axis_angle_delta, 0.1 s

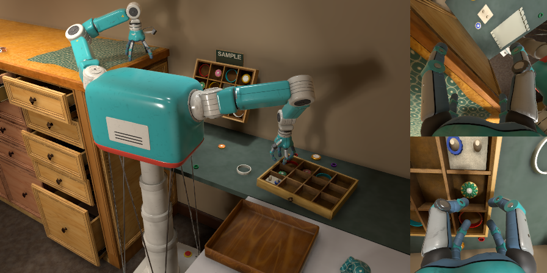R 341 -484 79, -1 1 -100, 85 53 0, 50, tips 0 -32 123, 31 0 123, 0 31 123, -31 0 123. L 384 288 462, 0 0 -100, 0 -100 0, 126, tips 0 73 123, 73 0 123, 0 -73 123, -73 0 123. Base. Camera -1083 -797 1021, 78 38 -50, 43 -90 -2

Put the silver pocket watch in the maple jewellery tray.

right position: 4.5 2.3 0.5; rotation: -0.01 0.06 1.00 2.4; gripper: 7.9; thumb: 0.0 -1.4 0.0; index: 1.5 0.0 0.0; middle: 0.0 1.5 0.0; ring: -1.5 0.0 0.0
left position: 0.1 0.1 -0.1
base: 0.0 0.0 0.0
